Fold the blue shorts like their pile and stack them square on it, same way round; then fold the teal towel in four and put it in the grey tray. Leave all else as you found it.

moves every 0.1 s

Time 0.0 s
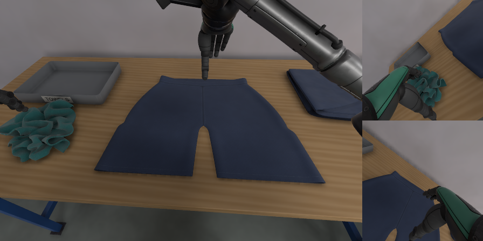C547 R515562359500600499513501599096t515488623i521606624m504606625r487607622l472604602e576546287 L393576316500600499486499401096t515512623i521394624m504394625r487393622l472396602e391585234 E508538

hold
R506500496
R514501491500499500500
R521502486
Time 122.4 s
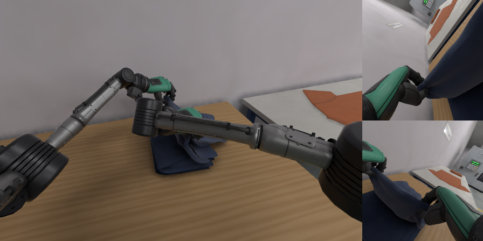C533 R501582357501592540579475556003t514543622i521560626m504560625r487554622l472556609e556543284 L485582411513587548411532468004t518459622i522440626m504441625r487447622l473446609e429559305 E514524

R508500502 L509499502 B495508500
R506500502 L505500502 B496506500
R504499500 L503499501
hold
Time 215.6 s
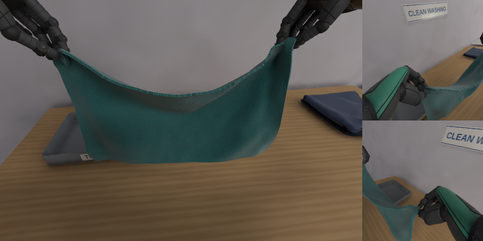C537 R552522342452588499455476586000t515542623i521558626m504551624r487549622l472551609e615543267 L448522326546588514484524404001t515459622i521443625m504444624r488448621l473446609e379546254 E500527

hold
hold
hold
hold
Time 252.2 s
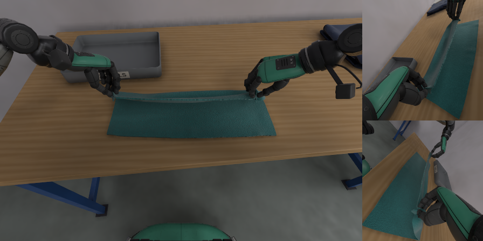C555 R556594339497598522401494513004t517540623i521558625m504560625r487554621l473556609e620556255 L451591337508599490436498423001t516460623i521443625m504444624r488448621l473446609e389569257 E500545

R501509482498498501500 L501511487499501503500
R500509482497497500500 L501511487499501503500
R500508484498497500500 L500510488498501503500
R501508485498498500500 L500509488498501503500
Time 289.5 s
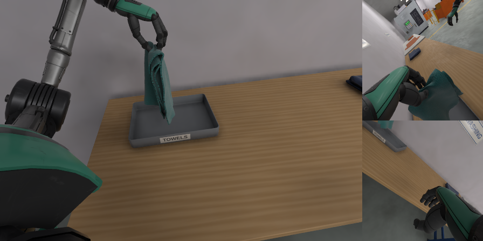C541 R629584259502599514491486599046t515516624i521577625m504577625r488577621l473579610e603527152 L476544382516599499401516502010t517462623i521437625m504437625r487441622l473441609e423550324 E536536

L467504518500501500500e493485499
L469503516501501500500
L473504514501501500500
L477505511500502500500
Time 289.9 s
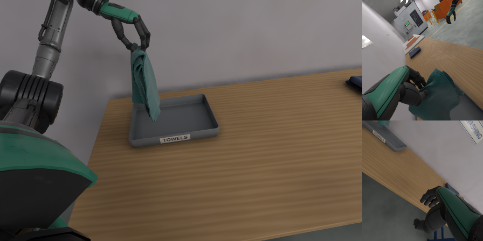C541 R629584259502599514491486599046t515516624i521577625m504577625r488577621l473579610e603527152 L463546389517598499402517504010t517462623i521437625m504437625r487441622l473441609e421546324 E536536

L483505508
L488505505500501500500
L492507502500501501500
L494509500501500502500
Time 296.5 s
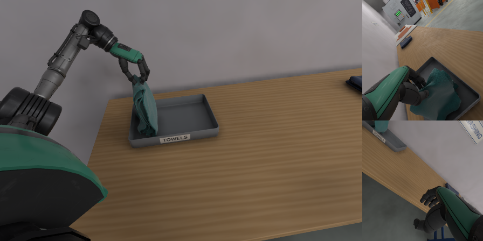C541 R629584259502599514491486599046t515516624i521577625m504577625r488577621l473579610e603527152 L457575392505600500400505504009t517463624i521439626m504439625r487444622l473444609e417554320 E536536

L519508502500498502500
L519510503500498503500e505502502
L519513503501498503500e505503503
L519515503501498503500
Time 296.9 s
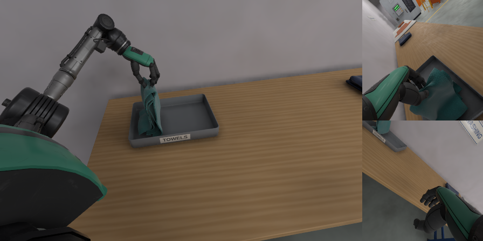C541 R629584259502599514491486599046t515516624i521577625m504577625r488577621l473579610e603527152 L466580393500600500400500501009t517463624i521439626m504439625r487444622l473444609e419555321 E536536

L520517503500498503500
L521517503500498502500
L519516502500497502500
L516514502500497503500
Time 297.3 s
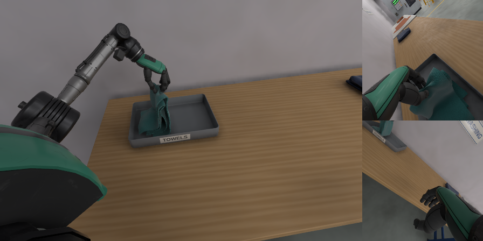C541 R629584259502599514491486599046t515516624i521577625m504577625r488577621l473579610e603527152 L473587395496600500400496498009t517463624i521439625m504439625r487444622l473444609e424559323 E536536

L512511502500498503500
L507506501
hold
hold
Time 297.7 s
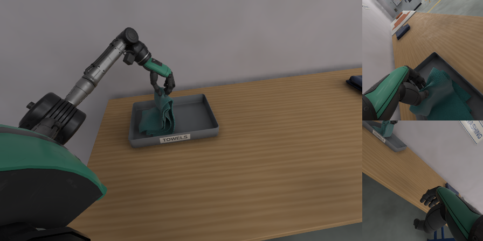C541 R629584259502599514491486599046t515516624i521577625m504577625r488577621l473579610e602527152 L478591395493600499400493496009t517463624i521439625m504439625r487444622l473444609e426560323 E536536

hold
hold
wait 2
L505503499500499502500
L510507499500499503500
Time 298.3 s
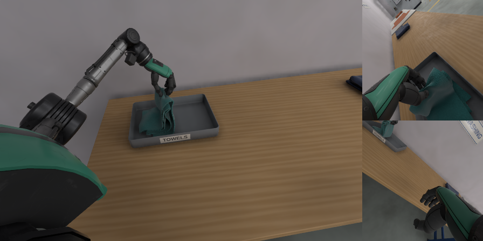C541 R629584259502599514491486599046t515516624i521577625m504577625r488577621l473579610e603527152 L479592395492600499400492495009t517463624i521439625m504439625r487444622l473444609e426560323 E536536

L514511499500500503500
L516512499500500503500
L518513499500499503500
L518514499500499503500
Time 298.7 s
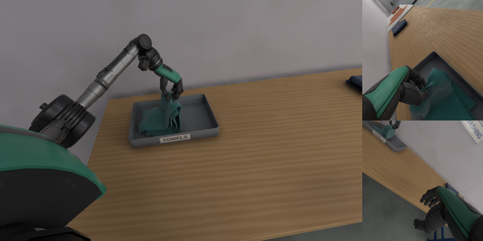C541 R629584259502599514491486599046t515516624i521577625m504577625r488577621l473579610e603527152 L486598395487599499401487494009t517463624i521439625m504439625r487444622l473444609e430562324 E536536

L518514499
L518514499500500502500
L517514499500500503500
L516514500500499503500
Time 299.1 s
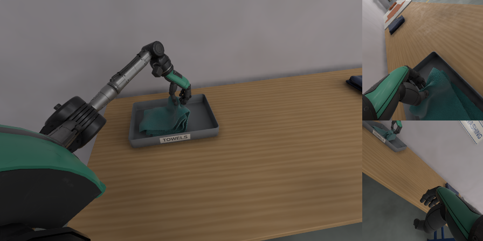C541 R629584259502599514491486599046t515516624i521577625m504577625r488577621l473579610e603527152 L493604394484599499402484494009t517463624i521439625m504439625r487444622l473444609e436564325 E536536

L515514500500499503500
L514513501500500503500
L514514502500500503500
L514514502500499503500
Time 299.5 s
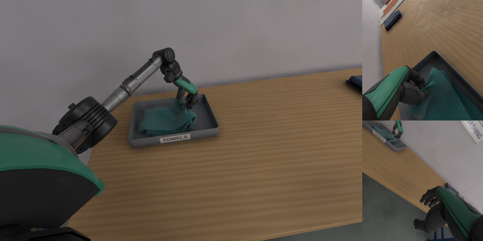C541 R629584259502599514491486599046t515516624i521577625m504577625r488577621l473579610e603527152 L499610395479598498402479494009t517463624i521439625m504440625r487444622l473444609e442565326 E536536

L513514501500499503500
L513514502501500503500
L512514502501500503500
L512513502500499503500
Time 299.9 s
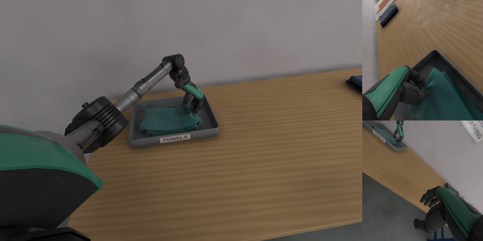C541 R629584259502599514491486599046t515516624i521577625m504577625r488577621l473579610e603527152 L505616396475597498403475493009t517463624i521439625m504440625r487444622l473444609e449566327 E536536

L511512502500499504500
L510511502500500504500
L508508502500500503500
L506507501500500503500
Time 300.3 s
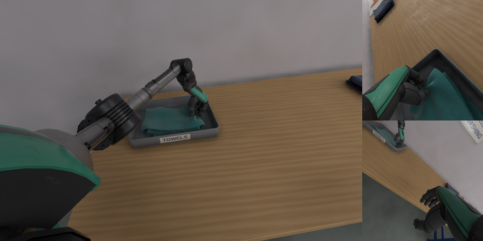C541 R629584259502599514491486599046t515516624i521577625m504577625r488577621l473579610e602527152 L508621396470595497405470493009t517463624i521440625m504440625r487444622l473444609e457565328 E536536

L503503501
hold
hold
hold
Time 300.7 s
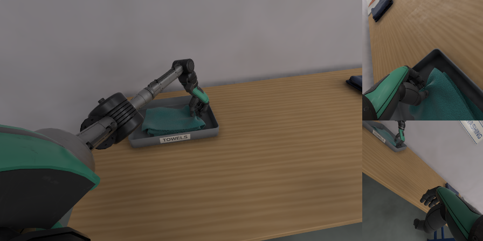C541 R629584259502599514491486599046t515516624i521577625m504577625r488577621l473579610e603527152 L509621397469595498405469493009t517463624i521440625m504440625r487444622l473444609e459564328 E536536

hold
L501501500500500497500
L502501500500501494500
L502501501501502492500
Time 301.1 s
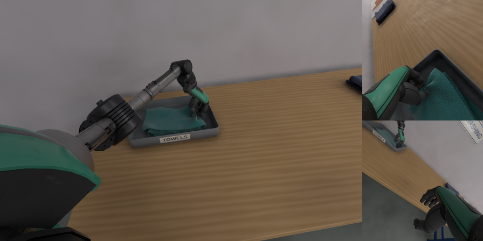C541 R629584259502599514491486599046t515516624i521577625m504577625r488577621l473579610e602527152 L510622397475597498403475494009t517463624i521440625m504440625r487444622l473444609e457565327 E536536

L502501501501502490500
L502502501500502489500
L502502501500502490500
L502502501501501491500
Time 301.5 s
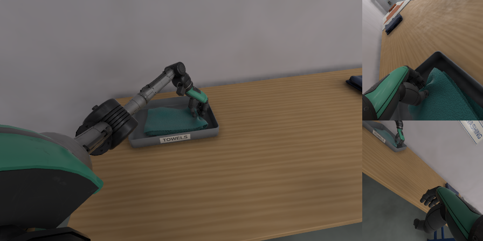C541 R629584259502599514491486599046t515516624i521577625m504577625r488577621l473579610e603527152 L511623397489599499401489496008t517462624i521439625m504439625r487444622l473444609e455568327 E536536

L502501501501501493500
L501501501500501496500
L500501500
hold
hold
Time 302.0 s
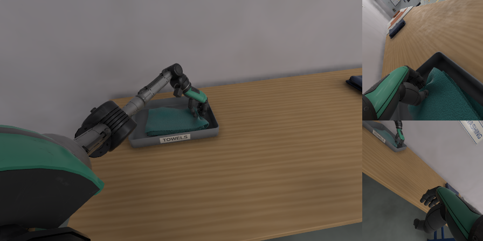C541 R629584259502599514491486599046t515516624i521577625m504577625r488577621l473579610e603527152 L512623398495600500400495497008t517462624i521439626m504439625r487444622l473444609e454569326 E536536

L499501500500500499500
Lt500486495i500510497m500505498r500500499l500498500
L498500499500500499500t499498499i500503499m500500499r500495499l500493500
L498500499500500499500t498505501i500500499m500499500r500494499l500493500
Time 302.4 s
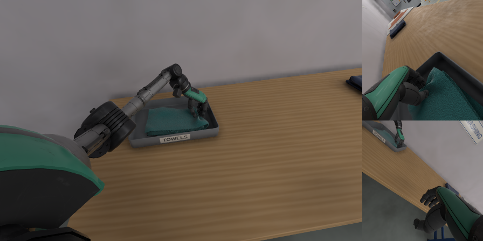C541 R629584259502599514491486599046t515516624i521577625m504577625r488577621l473579610e603527152 L511623397496600500400496497009t517463624i521438626m504439625r487443622l473442609e453569326 E536536

L498501500500500498500t498512501i500494500m500493500r501490500l500492500
L498500500t498507500i500499499m500498500r500496500l500496500
L497500500500500499500t498510500i500494500m500493500r500493500l500492500
L498500500500500499500t499511499i500491499m500492500r500493500l500491500
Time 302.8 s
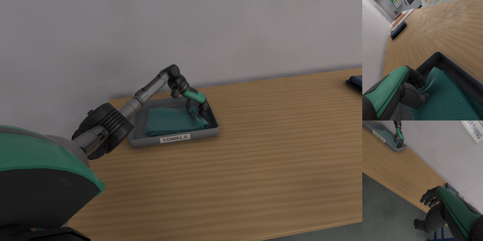C541 R629584259502599514491486599046t515516624i521577625m504577625r488577621l473579610e603527152 L511623397497600500400497497022t515472624i521435625m504434625r487435622l472434609e452570325 E536536

Lt500507500i500493500m500494500r500493500l500492500
L500498500t500502500
L499492500500500499500
L499485500500499498500i500501500
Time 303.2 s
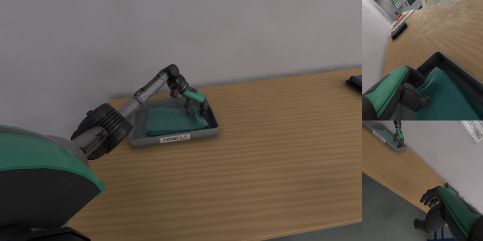C541 R629584259502599514491486599046t515516624i521577625m504577625r488577621l473579610e602527152 L510622397499600500400499497036t515479624i521427625m504428625r487428622l472426609e451570325 E536536

L497480499500499497500
L496477499500499496500
L495478500500498496500
L494481501500498497500
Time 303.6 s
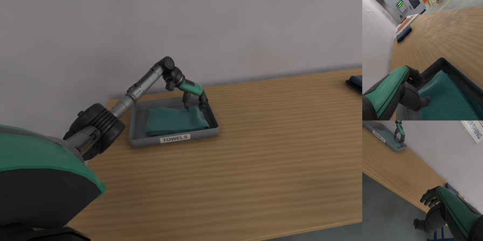C541 R629584259502599514491486599046t515516624i521577625m504577625r488577621l473579610e603527152 L509614397503600500400503496035t515478624i521428625m504428625r487428622l472426609e446569325 E536536

L494485500500499497500e489496500
L494488500
L496494500500500499500
L499497500500500499500
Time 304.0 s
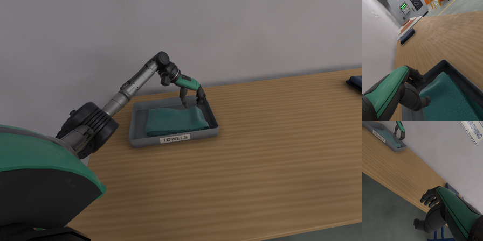C541 R629584259502599514491486599046t515516624i521577625m504577625r488577621l473579610e603527152 L507608398507600501400507494035t515478624i521428625m504428625r487428622l472426609e443568325 E536536

hold
hold
L492499498500500501500t500499500i500501500m500501500r500501500l500501500
L483498496500499502500t501495499r500502500
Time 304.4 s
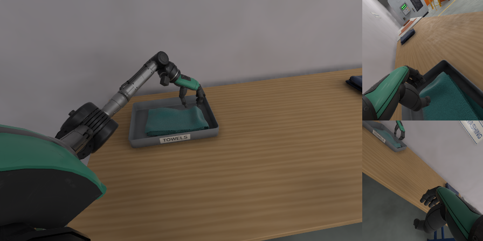C541 R629584259502599514491486599046t515516624i521577625m504577625r488577621l473579610e602527152 L506608397506600501400506494035t515478624i521428625m504428625r487428622l472426609e441568325 E536536

L476497495500499503500t500498500m500502500
L473497494499500504500t500496500i500501500r500502500l500502500
L471498493499500504500t501490498i500505499m500503499
L469499493499499504500t500499500i500504500m500503500r500502500l500503500
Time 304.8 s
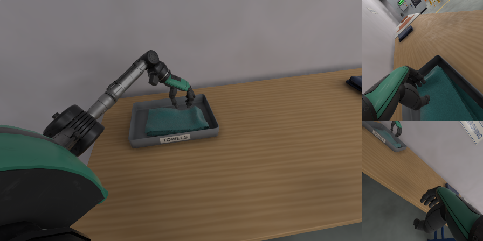C541 R629584259502599514491486599046t515516624i521577625m504577625r488577621l473579610e603527152 L494607395501600500400501493028t515473624i521430625m504430625r487430622l472428609e433568322 E536536

L468501492499499505500t500497500i500501500m500502500r500502500
L467502492499500505500t499503501i500499501r500502500l500502500
L467504492499500505500t500501500r500502500l500502500
L467505492500499505500t500493498i500504499m500502499r500503500l500503500
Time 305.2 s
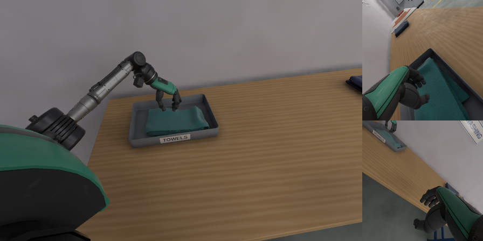C541 R629584259502599514491486599046t515516624i521577625m504577625r488577621l473579610e603527152 L482607392495600499400495492025t515472624i521431625m504432625r487432622l472430609e423567319 E536536

L468507492500499505500t500499500i500504500m500503500
L469509493499500505500t500497500i500502500m500501500r500503500l500503500
L471510493499500505500t500503502m500500501
L473511494499499505500t500502500r500502500l500502500
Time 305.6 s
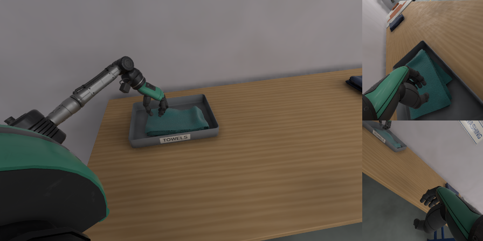C541 R629584259502599514491486599046t515516624i521577625m504577625r488577621l473579610e603527152 L466612388487599499401487491020t515469624i521434625m504434625r487436622l472434609e414564315 E536536

L476511494499499505500t500495499i500504499m500502500
L479511495500500504500t500498500i500502500r500502500l500502500
L481510495500500503500t500499500i500501500m500501500
L485510496499500503500t501493498i500503499m500503499
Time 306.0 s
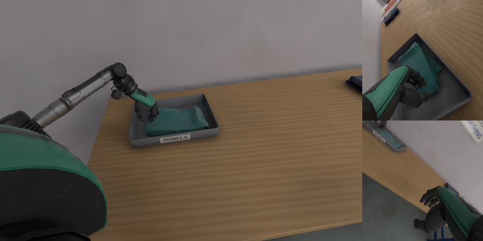C541 R629584259502599514491486599046t515516624i521577625m504577625r488577621l473579610e603527152 L456616386481598498402481491017t515468624i521436625m504436625r487438622l472436609e409562311 E536536

L492505498t500501500i500500501m500501500
L497502499t500494498i500503499m500502499
Lt501488496i500506498m500503499
Lt500502501i500501500m500499500
